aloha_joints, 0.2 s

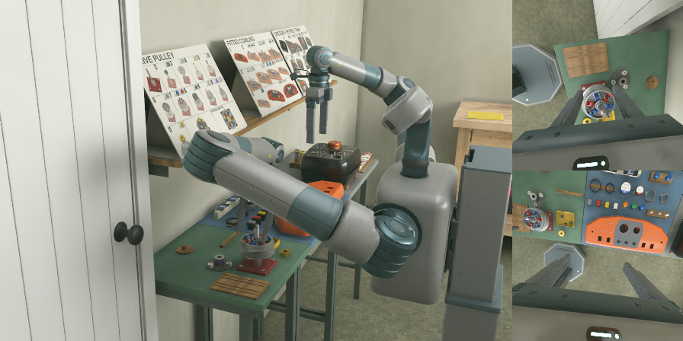R joints 149 63 -113 108 -56 111 -134, 432 -403 1155, 0 0 -100, 0 -100 0, 128. L joints 116 14 -102 116 -81 77 9, 502 -21 940, 19 0 -98, 98 -1 19, 72. Torso joints 579. Camera -115 1371 1632, 38 -87 -31, -92 -40 0
[2.018, 0.237, -1.779, 2.017, -1.411, 1.336, 0.152, 0.56, 2.598, 1.096, -1.969, 1.887, -0.972, 1.932, -2.331, 1.00, 0.579]

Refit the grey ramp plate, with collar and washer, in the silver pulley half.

[1.931, 0.230, -1.802, 1.890, -1.471, 1.337, -0.505, 0.56, 2.598, 1.095, -1.969, 1.885, -0.971, 1.933, -2.332, 1.00, 0.579]
